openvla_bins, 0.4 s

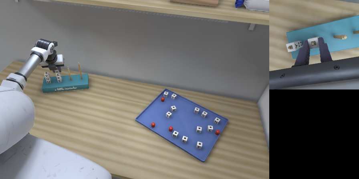R -433 -109 1200, -9 39 91, 99 -10 13, 21. Base. Camera 867, 2 -73 -68

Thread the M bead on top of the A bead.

128 128 128 128 128 128 75 128 128 128
